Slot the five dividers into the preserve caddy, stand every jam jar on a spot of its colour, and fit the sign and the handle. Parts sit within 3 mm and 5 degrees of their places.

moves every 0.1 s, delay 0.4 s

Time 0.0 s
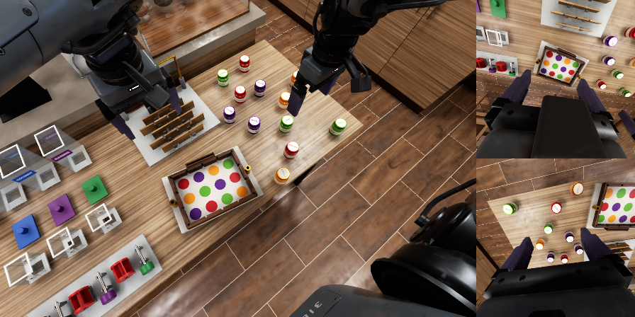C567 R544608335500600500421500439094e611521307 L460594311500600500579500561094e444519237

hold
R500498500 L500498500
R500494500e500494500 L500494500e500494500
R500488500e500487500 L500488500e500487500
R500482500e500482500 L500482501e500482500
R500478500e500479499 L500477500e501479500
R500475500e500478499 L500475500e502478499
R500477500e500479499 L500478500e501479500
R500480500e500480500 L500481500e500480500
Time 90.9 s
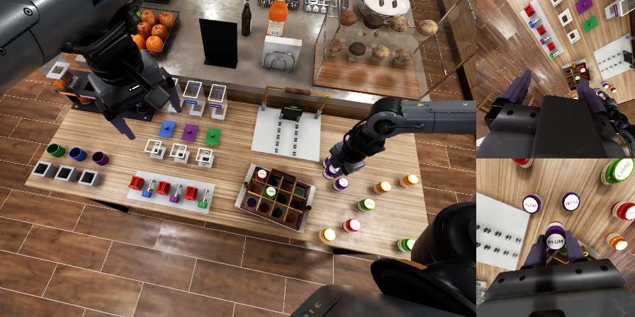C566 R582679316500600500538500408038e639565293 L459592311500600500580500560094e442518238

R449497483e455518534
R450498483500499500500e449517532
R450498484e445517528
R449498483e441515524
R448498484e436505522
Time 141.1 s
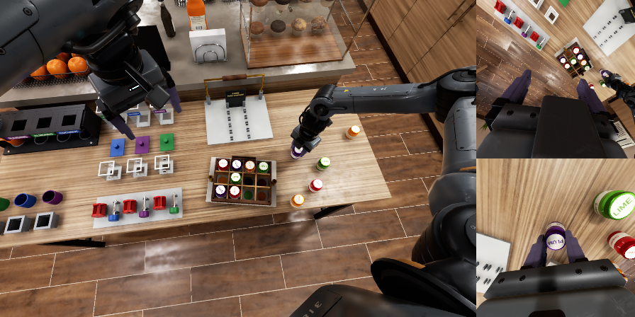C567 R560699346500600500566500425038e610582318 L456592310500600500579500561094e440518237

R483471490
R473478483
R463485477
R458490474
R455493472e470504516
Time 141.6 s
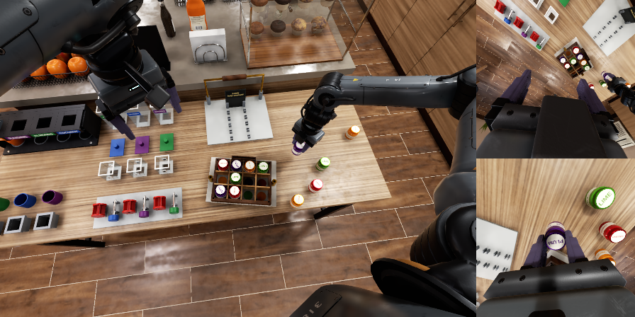C567 R557685344500600500566500425038e614577317 L456592310500600500579500561094e440518237

R455493471
R455493472
R455495472
R457497473e456502513
R460501475e454495512
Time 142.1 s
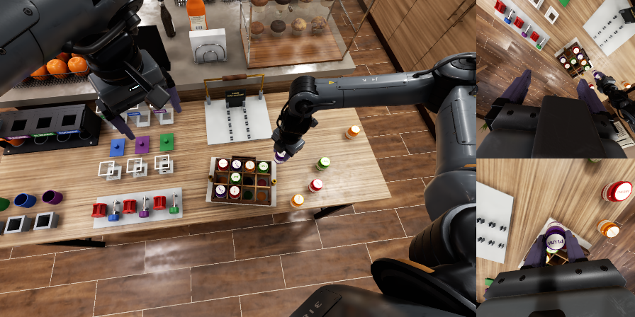C567 R538678332500600500566500425038e604579322 L456592310500600500579500561094e440518237

R471508482e462497507
R483515489e477502503
R493517495
R498515499
R500509500
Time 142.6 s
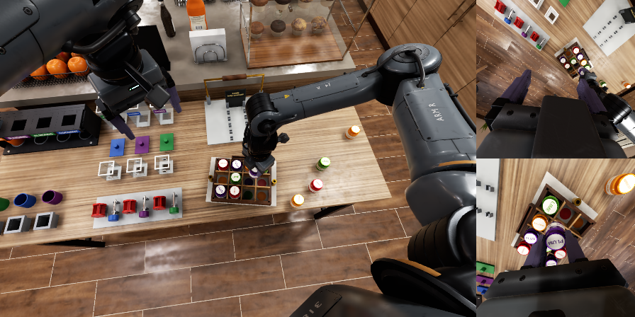C566 R516677319500600500565500424038e584581332 L460592314500600500580500560094e443518241

hold
hold
hold
hold
hold
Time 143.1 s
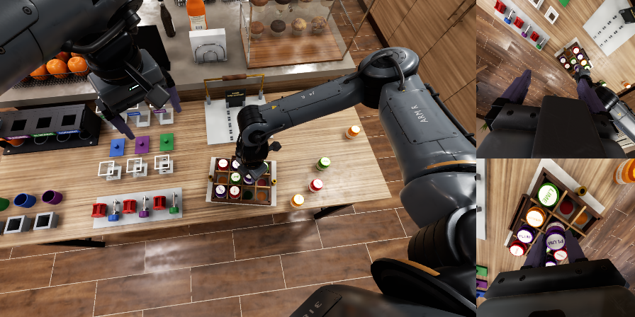C566 R513684317500600500565500424038e577584333 L460592314500600500580500560094e443518241

hold
R500503501
R500507501
R500515500
R500522500
R500521500
R500516500
R500509500
hold
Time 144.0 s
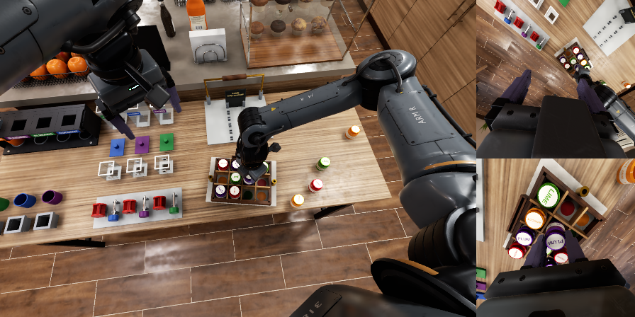C566 R513688318500600500565500424038e577586332 L460592314500600500580500560094e443518241

hold
R500501500500500500511
hold
hold
hold
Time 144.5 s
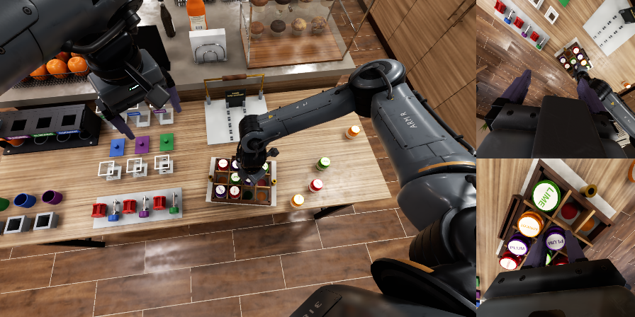C566 R513695317500600500565500424038e576589331 L460592314500600500580500560094e443518241

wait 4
R500490500
R501479501
R505474502
R511474502
R523480506
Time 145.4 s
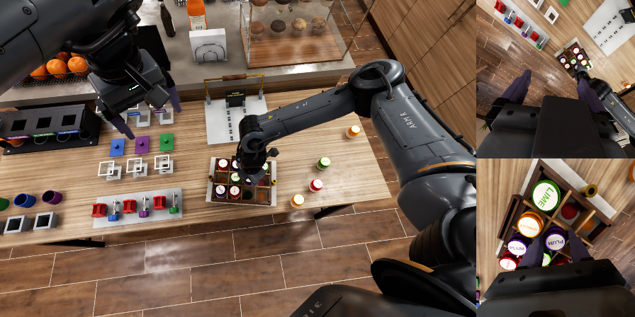C566 R513696317500600500565500424049e575590331 L460592314500600500580500560094e443518241

R535487509e537486496
R544495510e544487492
R548501511e547489488
R550504512
R549504512
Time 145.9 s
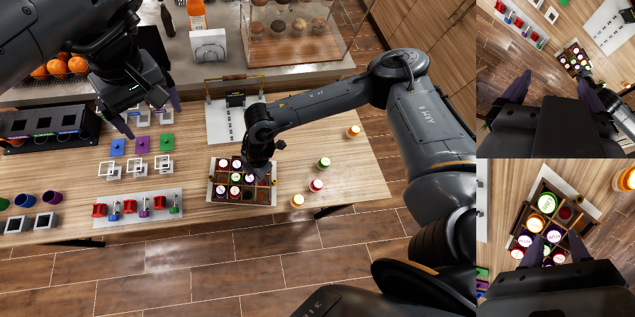C566 R519683319500600500565500424049e584583332 L460592314500600500580500560094e443518241

R549504512
R550505512
R550505512
R549504512
R549505512
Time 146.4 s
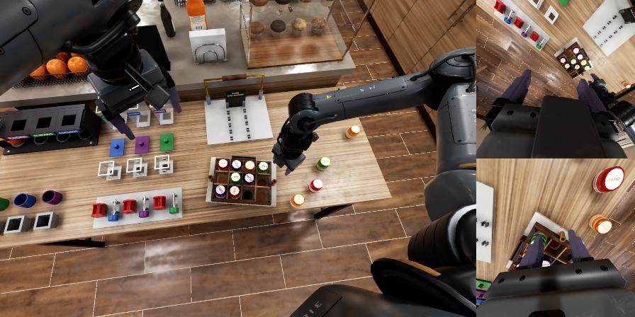C567 R538682321500600500566500425049e605577322 L456592310500600500579500561094e440517237

R548507511
R544510511
R536513509
R521514505
R508513502
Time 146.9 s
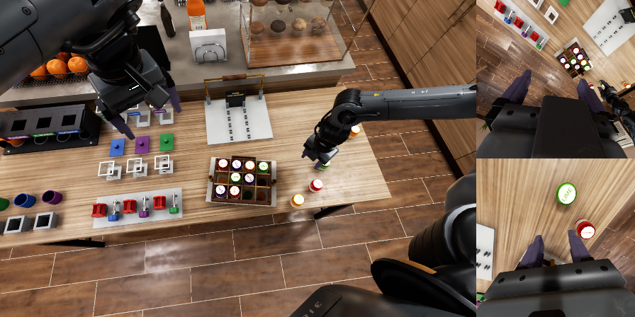C567 R569685329500600500566500425049e625572308 L456592310500600500579500561094e440518237

R501508501
hold
hold
R500500500
hold
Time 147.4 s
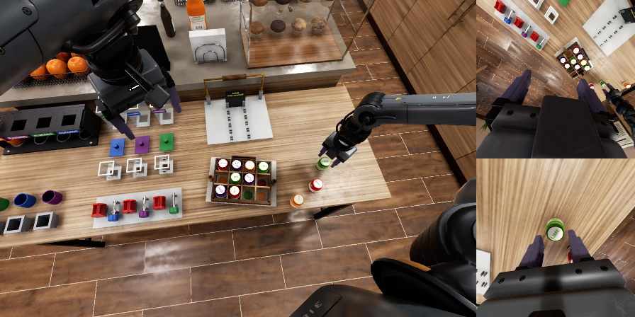C567 R585692333500600500566500425049e630571303 L456592310500600500579500561094e440518237

hold
R500506500
R500513501
R499514501
R500512500
R501507499
R500502500
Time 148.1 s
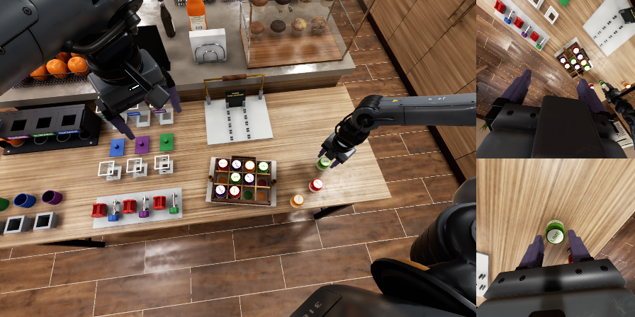C567 R585693333500600500566500425049e629571304 L456592310500600500579500561094e440517237

hold
hold
R500500500500500501460
R500500500500500501460
R500500500500500500460
R500500500500500500460
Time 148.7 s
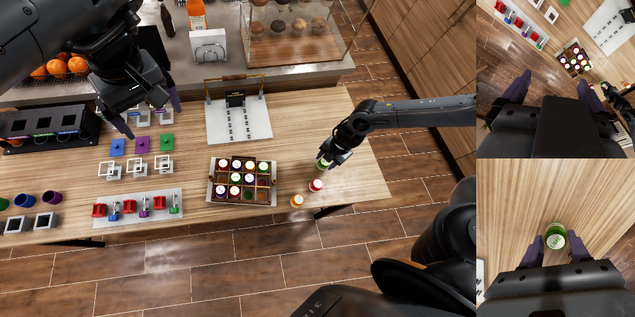C567 R585699333500600500566500425049e627573306 L456592310500600500579500561094e440517237

R500500500500500500490
R500500500500500500490
R500500500500500500490
hold
hold
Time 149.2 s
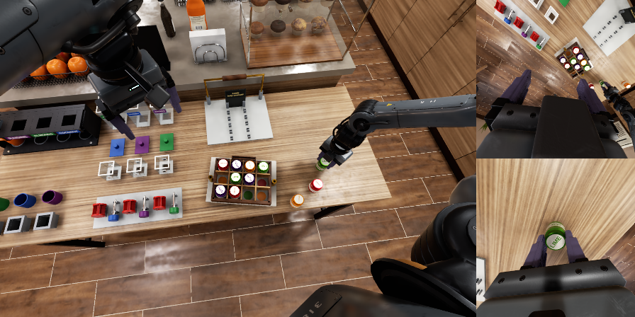C567 R585699333499600500566500425038e627573306 L456592310500600500579500561094e440518237

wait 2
R500490500
R500479499
R498471499
R492467498
R481471493
R469478488
R460487484
R456493482
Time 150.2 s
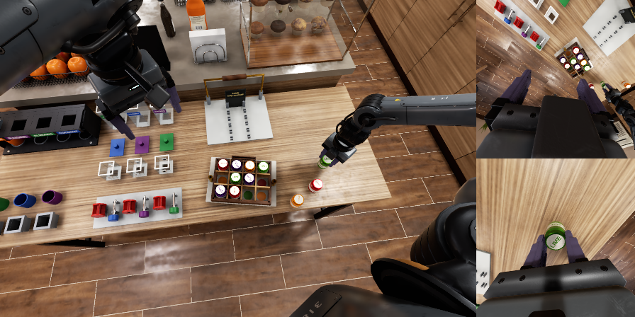C567 R584691333499600500566501425038e630570303 L456592310500600500579500561094e440518237

R453495480e474507526
R453496480
R454496482
R454497481
R454497481
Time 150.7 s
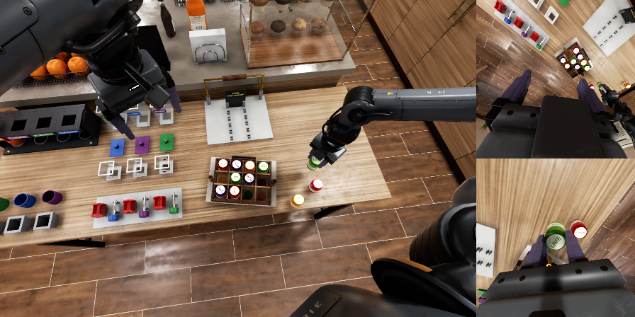C567 R567680326500600500566501425038e627571307 L456592310500600500579500561094e440518237

R453497481
R453497480e450508521
R454497481e448506518
R455498482
R456501482
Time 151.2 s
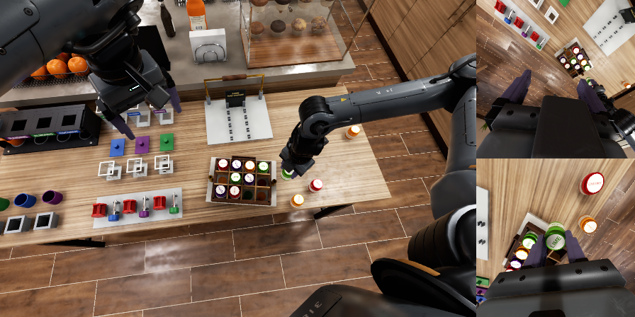C567 R543678316500600500566501425038e607576321 L456592310500600500579500561094e440518237

R464507485
R475512490
R488514495
R497513498
R501508500
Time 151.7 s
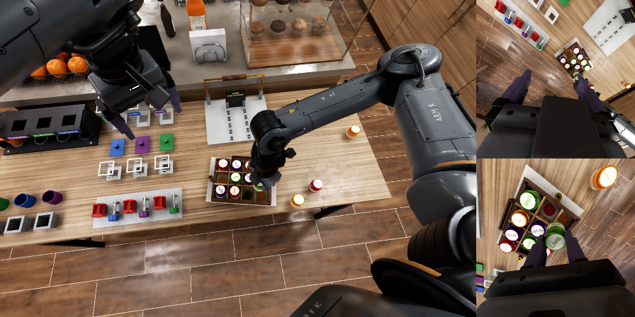C567 R515677304500600500566500425038e578581330 L456592310500600500579500561094e440518237

hold
hold
hold
hold
hold
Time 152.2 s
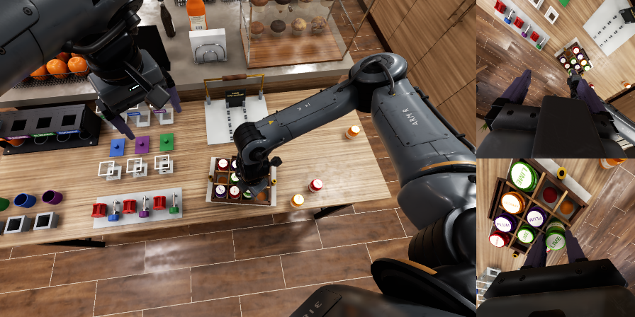C567 R509684301500600500566500425038e570586329 L456592310500600500579500561094e440518237

hold
R500503500
R500508500
R500516500
R499521501
R499521500e495508498
R500517500
R501509500
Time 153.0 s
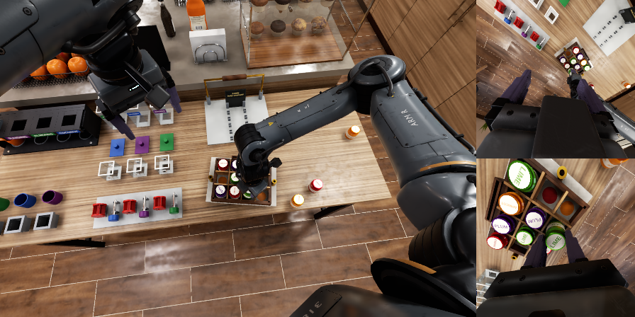C567 R509686301500600500566500425038e570587329 L456592310500600500579500561094e440518237

hold
hold
R500500500
hold
hold
